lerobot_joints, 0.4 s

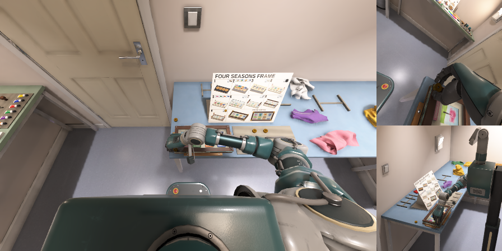R joints 36 35 -80 114 48 -50 -12, 320 67 833, 1 0 -100, 9 100 0, 22, tips 15 28 124, 24 64 125, 7 65 125, -10 40 66, -21 39 59. Torso joints 793. Base. Head 0 62. Camera 117 -3 1495, 47 0 -88, 0 -100 0
{"j1.pos": 36.1, "j2.pos": 34.9, "j3.pos": -79.9, "j4.pos": 113.6, "j5.pos": 48.0, "j6.pos": -50.1, "j7.pos": -11.5, "grip.pos": 23, "thumb_x.pos": 14.9, "thumb_y.pos": 28.0, "thumb_z.pos": 124.2, "index_x.pos": 23.7, "index_y.pos": 64.3, "index_z.pos": 125.4, "middle_x.pos": 6.6, "middle_y.pos": 65.4, "middle_z.pos": 125.4, "ring_x.pos": -9.9, "ring_y.pos": 40.5, "ring_z.pos": 65.8, "little_x.pos": -21.5, "little_y.pos": 39.3, "little_z.pos": 59.4, "t1.pos": 793.0, "forward.pos": 0.0, "left.pos": 0.0, "turn_left.pos": 0.0, "pan.pos": 0.0, "tilt.pos": 61.9}

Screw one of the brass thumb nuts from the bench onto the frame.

{"j1.pos": 31.5, "j2.pos": 34.7, "j3.pos": -76.8, "j4.pos": 115.9, "j5.pos": 38.2, "j6.pos": -52.1, "j7.pos": -0.9, "grip.pos": 2, "thumb_x.pos": 17.3, "thumb_y.pos": 47.8, "thumb_z.pos": 117.8, "index_x.pos": 22.2, "index_y.pos": 54.5, "index_z.pos": 122.4, "middle_x.pos": 5.6, "middle_y.pos": 55.3, "middle_z.pos": 121.4, "ring_x.pos": -9.9, "ring_y.pos": 40.5, "ring_z.pos": 62.8, "little_x.pos": -21.0, "little_y.pos": 39.3, "little_z.pos": 56.9, "t1.pos": 793.0, "forward.pos": -0.2, "left.pos": 0.0, "turn_left.pos": 0.0, "pan.pos": 0.0, "tilt.pos": 61.9}
